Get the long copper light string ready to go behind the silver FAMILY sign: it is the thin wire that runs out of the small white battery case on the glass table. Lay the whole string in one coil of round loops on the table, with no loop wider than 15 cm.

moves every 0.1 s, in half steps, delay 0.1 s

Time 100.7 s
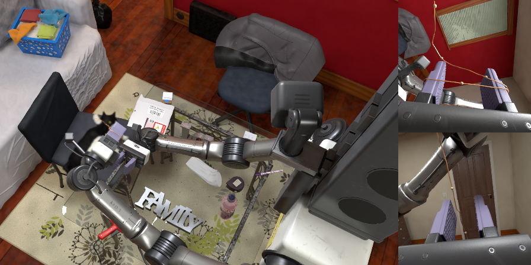C559 R449780382458458419411500546030e548792404 L451744397546498589537409480054e490781315

R502502501498500499500 L498508499496502491500
R502506501 L500512500489502480500
R501512503 L504514498478502462500
R499516502 L506516497469502442500
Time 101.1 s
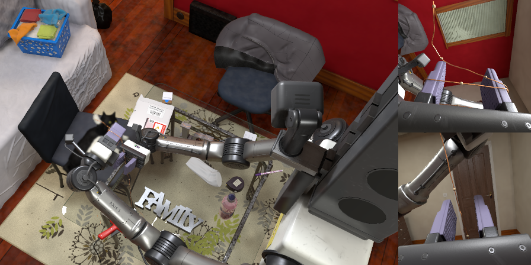C559 R449781382458458420411500546030e549792404 L451746397547498588526405484054e490782314

R500520500 L501520498458502422500e508510498
R501518498 L494520503450502408500e505502503
R500512500 L486514508447502401500e497492505
R503504499 L482506510445502400500e490486506
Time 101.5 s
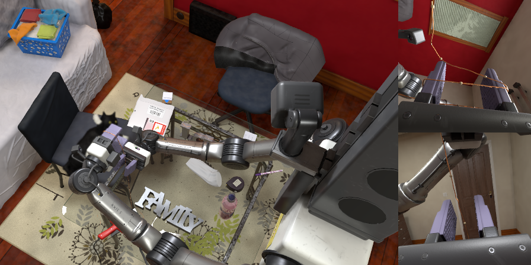C559 R449785382458458420411501546030e548792404 L451750397547498588468406515054e491782314

R510502494 L485500510445502400500e490486506
R517502491 L490500506447502401500e494490503
R513500494 L496500502445500400500e497496501
L498500499445500400500
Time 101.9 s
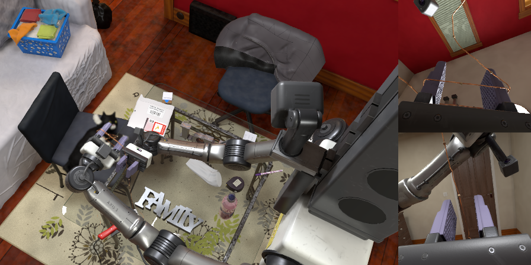C559 R451785381458458420411500547030e551795403 L448750399547498588418462543054e489780315

L500500500446502399500
L500500500446502399500e500500500
R500498500 L503498499447502401500
L509498496445502400500
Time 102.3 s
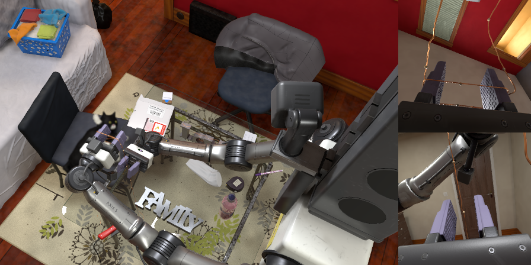C559 R451785381458458420411501546030e551795403 L448750399547498588420543543054e489780314

L514500492445502400500e509514493
L518502490446502399500e515518495
L517502491448502400500e512516495
R500498500 L509500496445502400500e505508496
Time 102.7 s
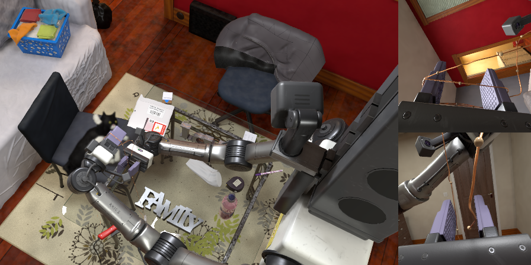C559 R451785381458458420411500546030e551795403 L451750397547498588474595516054e491783313

R500498500 L496500502445502400500e496496500
L486498508446502399500
L481500509446502399500
R500500500 L483500509445502400500e490484506
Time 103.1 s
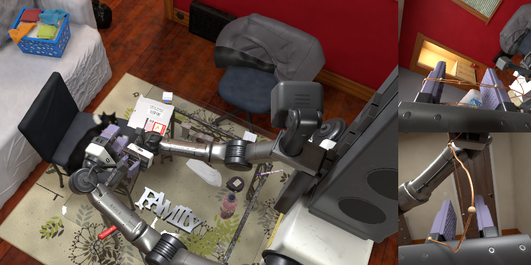C559 R452784381458458420411500546030e551795404 L450750398547498588545586478054e489781313

L490500506447502401500e494490506
L496500502447502401500e499496502
L498500499445502400500
R500498500 L498498499445502400500
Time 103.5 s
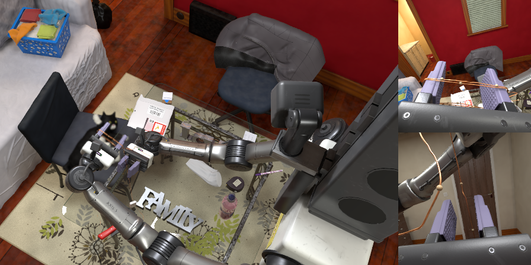C559 R452784381458458420411501546030e551795404 L448750399547498588586522455054e488780314

L500500500446502399500e500502500
L502500501452502409500
L503500499466502436500
L502498497478500459500
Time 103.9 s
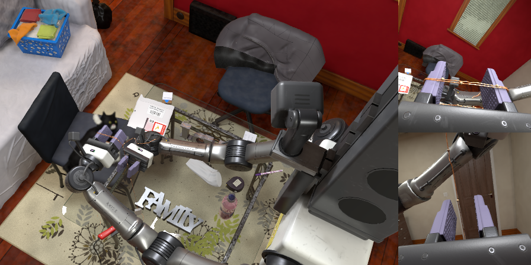C559 R452784381458458420411500546030e551795404 L448750399547498588575448459054e488780313

L504500498484500472500
L505502499485500475500
L504500498487502474500
L504498498487502474500
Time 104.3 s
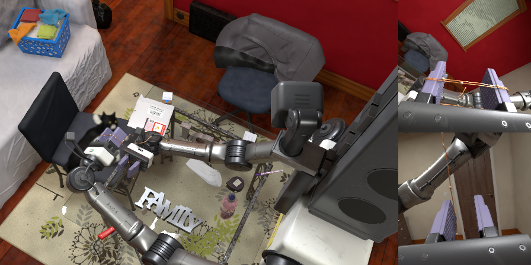C559 R452784381458458420411500546030e551795404 L449750399546499589561428467054e488781312

L504496500486502476500e469488454
L508492502487502478500e431464408
L501500494489500480500e421444391
L500508493489498480500e437444414
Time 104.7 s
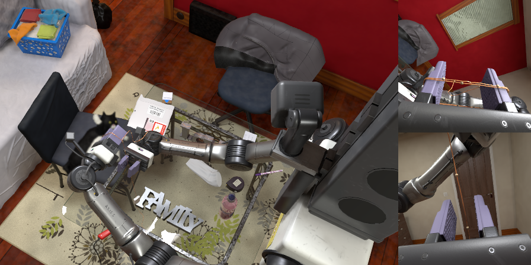C559 R452784381458458420411500546030e551795404 L450749399547498588548416473054e478775298

L501508494491500481500e456450441
L504502498490500482500e464452458
R500498500 L502498497490500482500e469452466
L502500497490500482500e473454470
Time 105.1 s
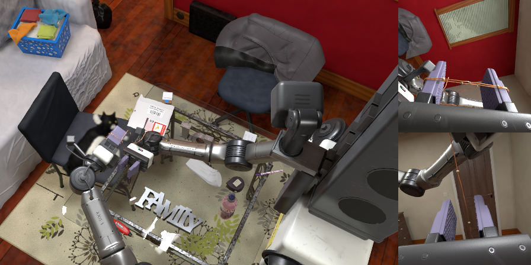C559 R452784381458458420411500546030e551795404 L451750398547498588535409480054e470764287

L504502498491500481500e478454475
R500500500500500500470 L504500498490500482500e482458480
L501498498494500490500
L501500498
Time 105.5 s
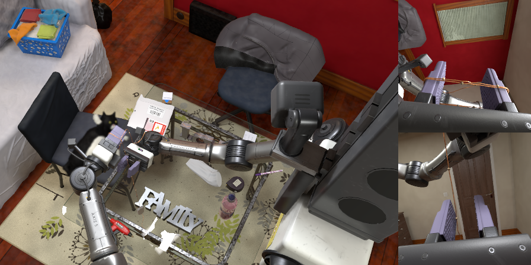C559 R451784381458458420411500546030e551795404 L451750397547498588523404486054e466757283

hold
hold
hold
hold
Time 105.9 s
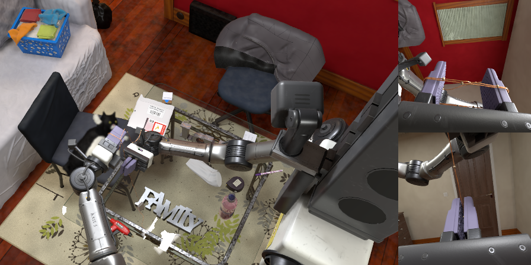C559 R451784381458458420411500546000e551795404 L452750397547498588522404486054e466757283

hold
hold
hold
hold
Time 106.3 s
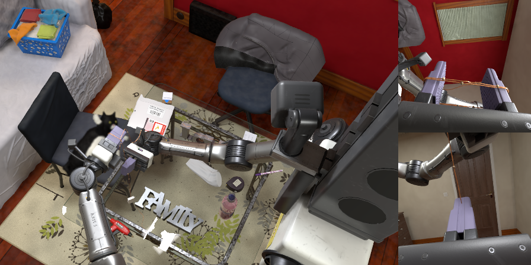C559 R452784381458458420411500546000e551795404 L452750397547498588523404486054e466757283

hold
hold
hold
hold
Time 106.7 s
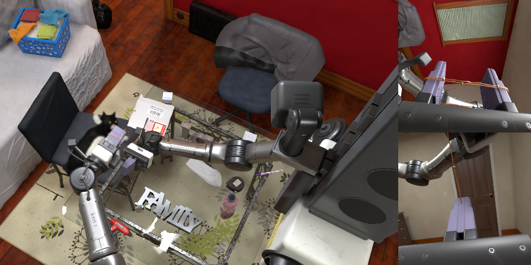C559 R452784381458458420411500546000e551795404 L452750397547498588523404486054e466757283

hold
hold
hold
hold
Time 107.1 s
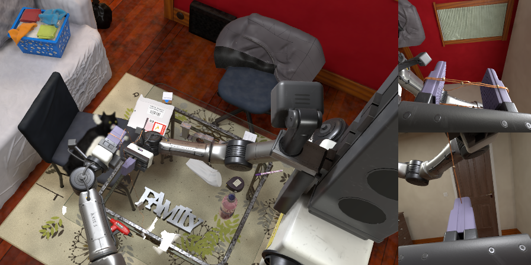C559 R452784381458458420411500546000e551795404 L452750397547498588523404486054e466757283

hold
hold
hold
hold
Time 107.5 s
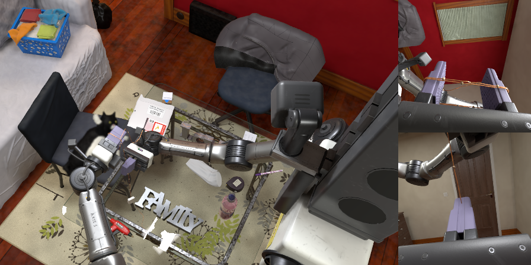C559 R452784381458458420411500546000e551795404 L452750397547498588523404486054e466757283

hold
hold
hold
hold
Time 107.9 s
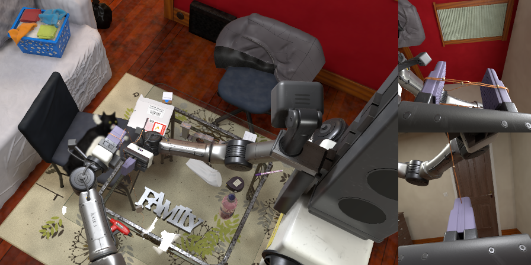C559 R452784381458458420411500546000e551795404 L452750397547498588523404486054e466757283

hold
hold
hold
hold
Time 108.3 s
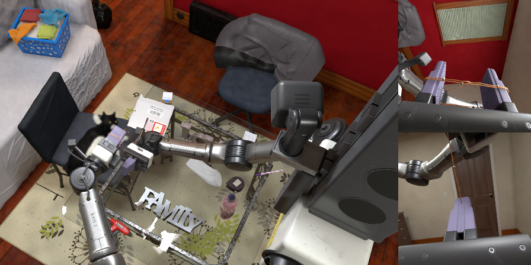C559 R452784381458458420411500546000e551795404 L452750397547498588523404486054e466757283

hold
hold
hold
hold
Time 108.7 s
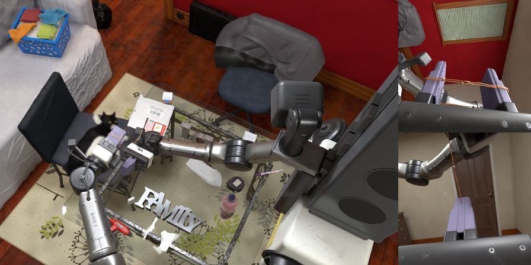C559 R452784381458458420411500546000e551795404 L452750397547498588523404486054e466757283

hold
hold
hold
hold
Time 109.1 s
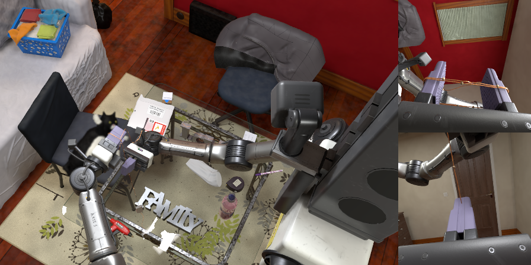C559 R452784381458458420411500546000e551795404 L452750397547498588523404486054e466757283

hold
hold
hold
hold
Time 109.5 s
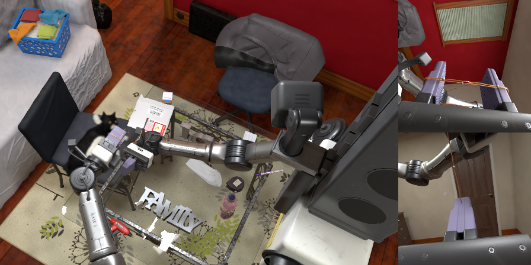C559 R452784381458458420411500546000e551795404 L452750397547498588523404486054e466757283

hold
hold
hold
hold
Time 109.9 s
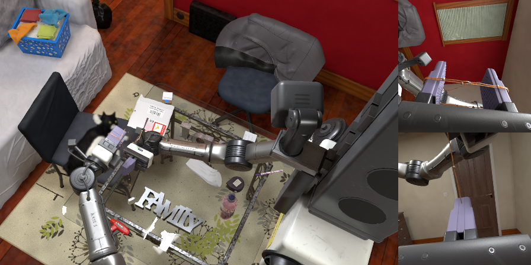C559 R452784381458458420411500546000e551795404 L452750397547498588523404486054e466757283

hold
hold
hold
hold
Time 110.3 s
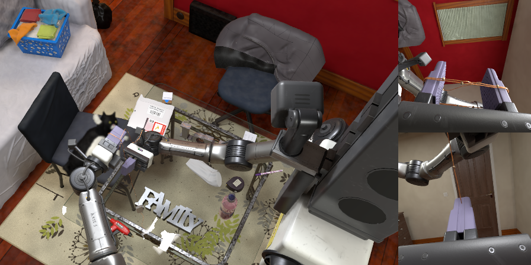C559 R452784381458458420411500546000e551795404 L452750397547498588523404486054e466757283

hold
hold
hold
hold
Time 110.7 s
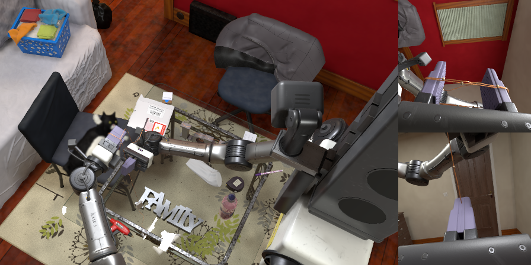C559 R452784381458458420411500546000e551795404 L452750397547498588523404486054e466757283

hold
hold
hold
hold
